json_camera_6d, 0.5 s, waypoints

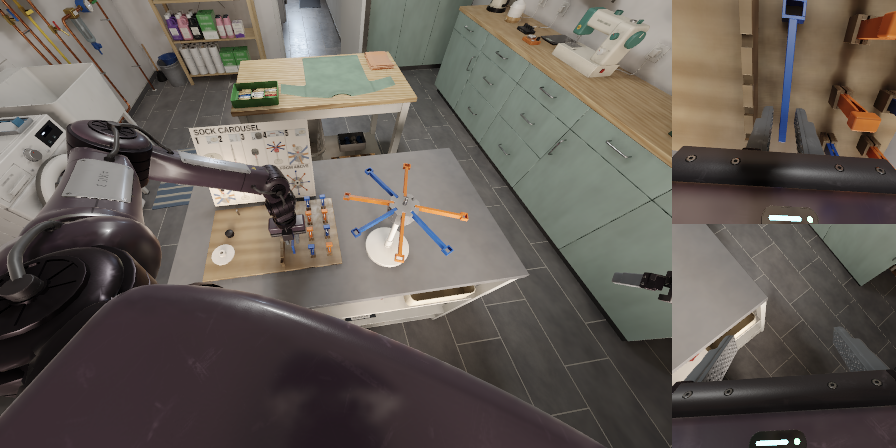R 571 117 383, 40 12 91, 86 29 -42, 110. L -155 58 798, 0 55 84, 99 -12 8, 24. Base. Head 22 57. Camera 1610, 0 -54 -84
{"right": {"position": [0.571, 0.117, 0.383], "rotation": [0.310, -0.951, -0.013, 0.861, 0.287, -0.420], "gripper": 0.110}, "left": {"position": [-0.155, 0.058, 0.798], "rotation": [-0.144, -0.829, 0.540, 0.990, -0.122, 0.076], "gripper": 0.024}, "base": [0.000, 0.000, 0.000], "head": [0.378, 0.998]}

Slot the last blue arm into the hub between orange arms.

{"right": {"position": [0.572, 0.117, 0.383], "rotation": [0.310, -0.951, -0.013, 0.861, 0.286, -0.420], "gripper": 0.110}, "left": {"position": [-0.155, 0.058, 0.798], "rotation": [-0.143, -0.829, 0.540, 0.990, -0.121, 0.076], "gripper": 0.000}, "base": [0.000, 0.000, 0.000], "head": [0.381, 0.999]}
